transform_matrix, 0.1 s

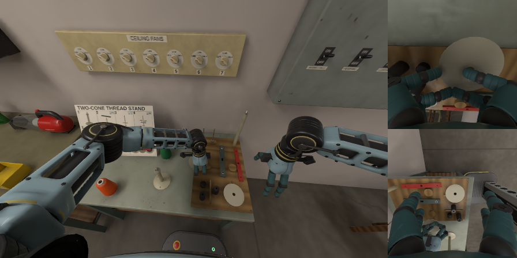R 351 -239 220, -1 0 -100, -100 1 1, 112, tips 19 -66 131, 19 66 131, -19 66 131, -19 -66 131. L 444 -10 49, -3 -13 -99, 100 0 -3, 30, tips 19 23 109, 19 -23 109, -19 -6 107, -19 6 107. Base. Camera 133 5 676, 68 6 -73, 8 -100 0
right matrix: -0.009 -1.000 -0.009 0.351 -1.000 0.009 0.003 -0.239 -0.003 0.009 -1.000 0.220; gripper: 0.112; thumb: 0.019 -0.066 0.131; index: 0.019 0.066 0.131; middle: -0.019 0.066 0.131; ring: -0.019 -0.066 0.131
left matrix: 0.001 1.000 -0.030 0.444 0.992 -0.005 -0.128 -0.010 -0.128 -0.029 -0.991 0.049; gripper: 0.030; thumb: 0.019 0.023 0.109; index: 0.019 -0.023 0.109; middle: -0.019 -0.006 0.107; ring: -0.019 0.006 0.107
base: 0.000 0.000 0.000

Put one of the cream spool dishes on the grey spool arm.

right matrix: -0.009 -1.000 -0.009 0.351 -1.000 0.009 0.004 -0.239 -0.004 0.009 -1.000 0.219
left matrix: 0.001 1.000 -0.024 0.443 0.991 -0.004 -0.131 -0.038 -0.131 -0.024 -0.991 0.035; gripper: 0.015; thumb: 0.019 0.016 0.105; index: 0.019 -0.011 0.102; middle: -0.019 0.000 0.103; ring: -0.019 0.000 0.102
